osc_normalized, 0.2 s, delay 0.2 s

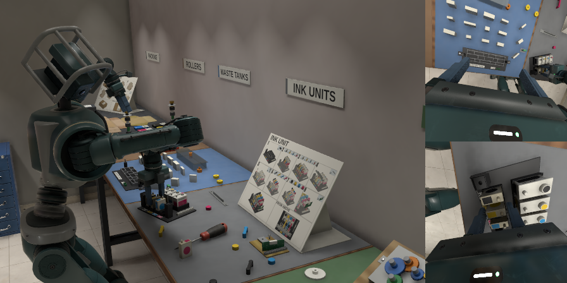R 305 -30 47, 0 0 -100, 94 34 0, 45. L 316 387 319, 33 -16 -93, -2 -99 16, 110. Base. Camera -112 -1585 703, 38 89 -27, 92 -40 -4

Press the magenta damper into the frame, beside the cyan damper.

[0.000, -0.004, 0.088, -0.001, 0.000, -0.008, 0.19, 0.000, 0.000, 0.000, 0.000, 0.000, 0.000, -1.00, 0.000, 0.000, 0.000]
